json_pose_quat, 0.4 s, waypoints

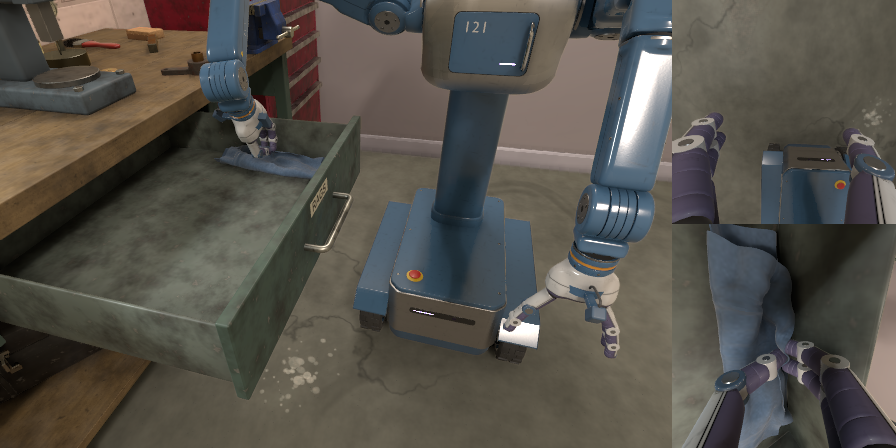R 316 -464 669, -55 -2 -83, -83 -3 55, 0, tips 0 -6 146, 12 5 148, -12 4 147. L 589 176 539, 5 -1 -100, 1 -100 1, 126, tips 0 75 145, 12 -74 147, -12 -74 147. Camera 1103 -30 1085, -76 -26 -59, -30 95 -3
{"right": {"position": [0.316, -0.464, 0.669], "rotation": [0.207, 0.687, -0.667, -0.202], "gripper": 0.000, "thumb": [0.000, -0.006, 0.146], "index": [0.012, 0.005, 0.148], "middle": [-0.012, 0.004, 0.147]}, "left": {"position": [0.589, 0.176, 0.539], "rotation": [0.003, 1.000, 0.004, 0.025], "gripper": 0.126, "thumb": [0.000, 0.075, 0.145], "index": [0.012, -0.074, 0.147], "middle": [-0.012, -0.074, 0.147]}}

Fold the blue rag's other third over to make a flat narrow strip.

{"right": {"position": [0.312, -0.464, 0.651], "rotation": [0.209, 0.688, -0.664, -0.204], "gripper": 0.001, "thumb": [0.000, 0.008, 0.140], "index": [0.012, -0.007, 0.143], "middle": [-0.012, -0.005, 0.142]}, "left": {"rotation": [0.002, 1.000, 0.004, 0.025]}}
